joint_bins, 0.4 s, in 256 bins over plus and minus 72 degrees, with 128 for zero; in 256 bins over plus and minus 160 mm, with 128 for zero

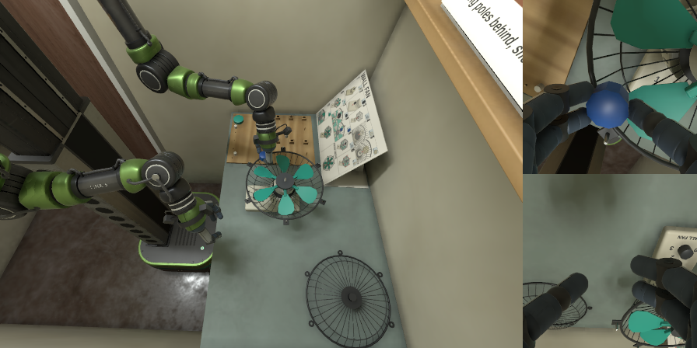R joints -10 -27 125 -40 -79 -83, 375 -240 224, 34 7 -94, -20 98 -1, 34, tips 0 -26 146, 12 25 146, -12 25 147. L joints -20 9 90 26 -78 128, 506 33 194, -5 12 -99, 32 -94 -13, 25, tips 0 21 145, 12 -21 147, -12 -21 146. Torso joints 834. Base. Camera 508 -451 877, -1 51 -86, 100 3 0

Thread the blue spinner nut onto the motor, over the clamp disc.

128 128 128 128 128 128 69 128 128 128 128 128 128 128 128 128 121 141 115 113 139 161 20 128 128 128 128 129 128 128 129 128 128 128 128 128
